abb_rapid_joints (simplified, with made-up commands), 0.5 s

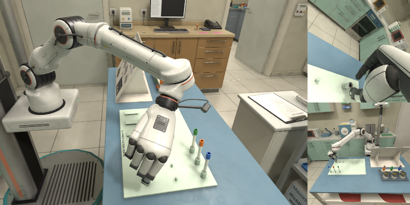R joints 39 45 59 -73 95 47, 500 -551 68, -28 4 -96, -34 -94 6, 13, tips 21 42 176, 22 91 178, 9 62 105, -14 57 94, -30 55 84. Torso joints 450. Base. Camera 440 -939 541, 15 84 -52, 99 -16 4
MoveAbsJ [38.6,45.3,58.9,-72.6,95.4,47.4], v10, fine, tool0;
g_MoveTo 13.1;
Set_thumb [21.3,41.8,176.2];
Set_index [21.6,90.9,178.3];
Set_middle [9.1,61.5,105.0];
Set_ring [-14.4,56.9,93.6];
Set_little [-30.2,55.3,84.5];
Set_torso [449.7];
Set_base [0.0,0.0,0.0];

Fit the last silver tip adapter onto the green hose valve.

MoveAbsJ [38.5,45.2,59.3,-72.9,94.9,48.3], v10, fine, tool0;
g_MoveTo 13.5;
Set_thumb [20.5,42.2,176.2];
Set_index [21.4,90.5,178.1];
Set_middle [9.0,61.6,105.3];
Set_ring [-14.4,57.0,93.4];
Set_little [-29.6,55.4,84.1];
